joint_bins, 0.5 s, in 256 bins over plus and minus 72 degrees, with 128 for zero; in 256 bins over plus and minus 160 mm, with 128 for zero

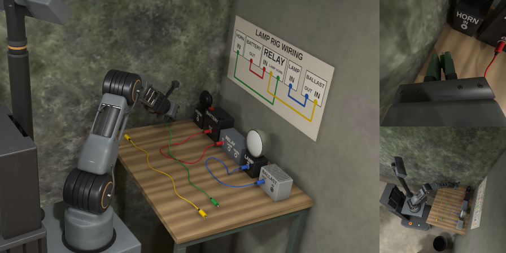R joints -39 36 89 105 -12 79, 594 380 78, 72 33 -61, 46 -89 7, 12. Torso joints 402. Base. Camera -417 -1026 951, 55 69 -47, 81 -57 10

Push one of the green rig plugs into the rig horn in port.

124 154 91 131 84 154 0 128 128 128 128
